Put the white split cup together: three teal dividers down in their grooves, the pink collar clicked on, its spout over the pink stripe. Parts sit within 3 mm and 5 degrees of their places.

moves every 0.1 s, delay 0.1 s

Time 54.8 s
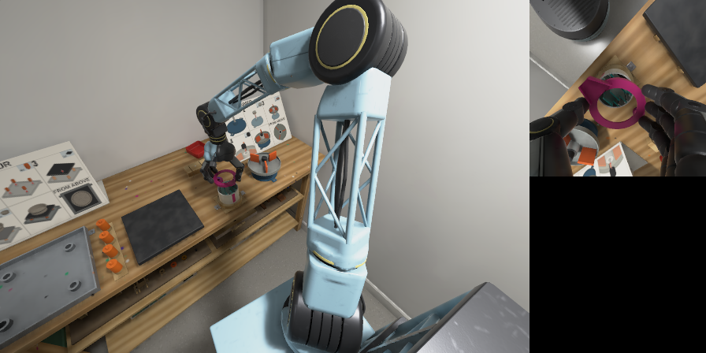C545 R461652404499600500401499515092t500441676i530547678m500557678r470550678e539523341

hold
R500507498502500500500
R501514497504500500500
R502520495506500500500
R503520495508501500500
R503519495
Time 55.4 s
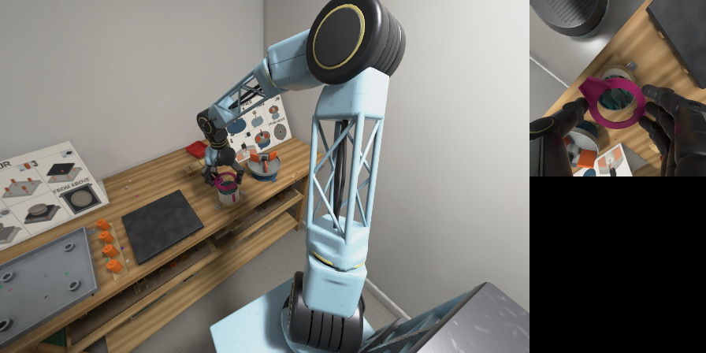C545 R462657403499600504401499515092t500441676i530547678m500557678r470550678e537522341

R501515496503500500500
R501509499
hold
hold
hold
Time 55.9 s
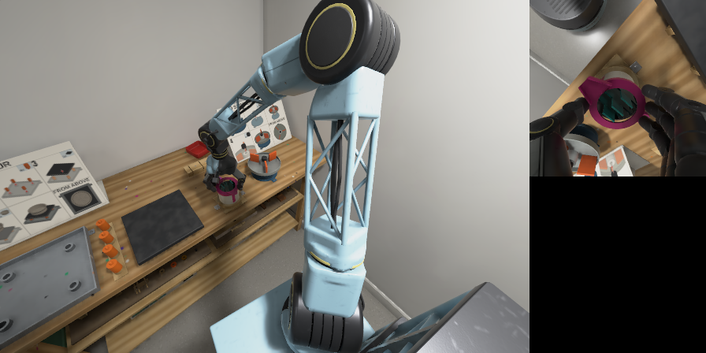C545 R462663401500600510401498516092t500441676i530547678m500557678r470550678e535522340

hold
hold
R501502500
R501503500
R500503500
R500502500
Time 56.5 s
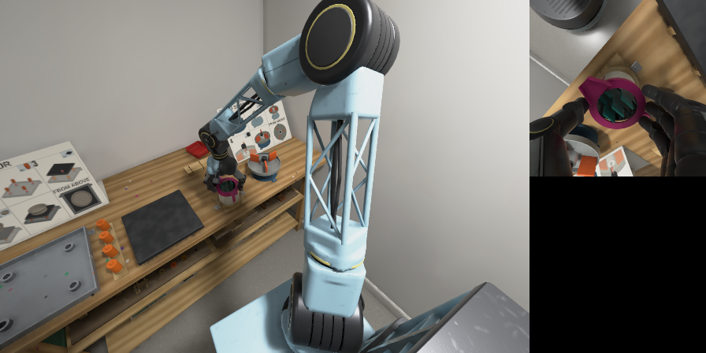C545 R463664402500600510401498516092t500441676i530547678m500557678r470550678e535522340

R500503500
R501503501499500501500
hold
R501501502498500501500
R500502501497500500500
